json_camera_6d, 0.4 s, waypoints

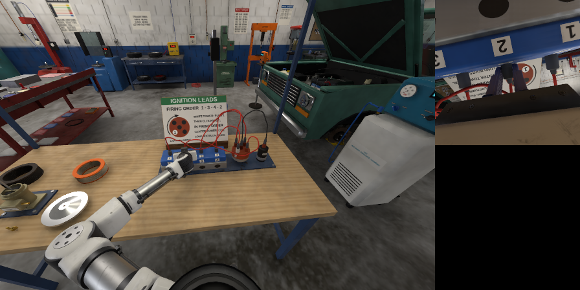R -180 41 821, -19 -17 97, -98 13 -17, 20. Base. Camera 655, 0 -79 -62
{"arm": {"position": [-0.180, 0.041, 0.821], "rotation": [0.098, 0.976, 0.192, -0.977, 0.131, -0.169], "gripper": 0.020}, "base": [0.000, 0.000, 0.000]}

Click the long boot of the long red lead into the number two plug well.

{"arm": {"position": [-0.180, 0.041, 0.820], "rotation": [0.099, 0.976, 0.195, -0.977, 0.132, -0.167], "gripper": 0.036}, "base": [0.000, 0.000, 0.000]}
